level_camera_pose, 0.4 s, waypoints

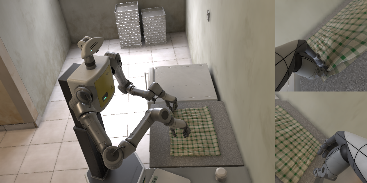R 125 1166 1021, 0 100 0, 99 0 13, 38, tips 14 24 134, 25 78 135, 6 78 135, -11 78 131. L 125 1346 1433, 13 99 -4, -96 14 25, 0, tips 17 -42 135, 26 -52 135, 9 -55 136, -11 -51 131. Camera 1367, -7 62 78, 99 11 0
R531792505500600500599500513038t500500500i500500500m500500500r500500500 L531836608513599496404514525000t500500500i500500500m500500500r500500500

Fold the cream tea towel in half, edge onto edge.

R531791505500600500599500513038 L532836608t505465483i493517491m496512494
